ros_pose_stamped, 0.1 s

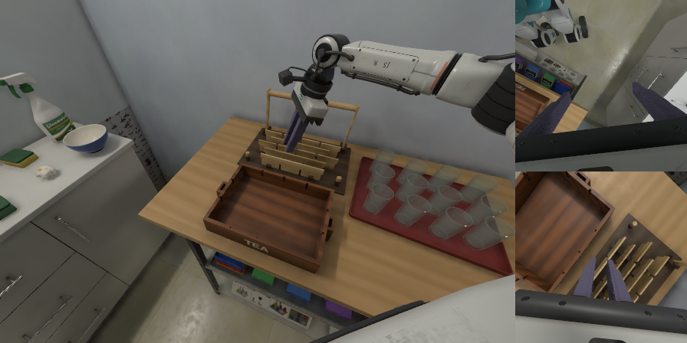R 582 -256 140, 9 21 -97, 98 -18 6, 22. L 337 330 322, 0 0 -100, 0 100 0, 128. Base. Head -17 46. Camera 147 -24 521, 67 -21 -72, -30 -96 0
right_pose: {position: {x: 0.5816, y: -0.2563, z: 0.1403}, orientation: {x: -0.761, y: -0.637, z: -0.106, w: 0.052}}
right_gripper: {position: 0.0222}
left_pose: {position: {x: 0.3372, y: 0.3303, z: 0.3221}, orientation: {x: -0.001, y: 1.000, z: 0.000, w: 0.001}}
left_gripper: {position: 0.1280}
base: {forward: 0.0000, left: 0.0000, turn_left: 0.000}
head: {pan: -0.300, tilt: 0.798}

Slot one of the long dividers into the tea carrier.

right_pose: {position: {x: 0.6017, y: -0.2773, z: 0.1283}, orientation: {x: -0.810, y: -0.573, z: -0.114, w: 0.052}}
base: {forward: -0.0003, left: 0.0000, turn_left: 0.000}
head: {pan: -0.297, tilt: 0.798}
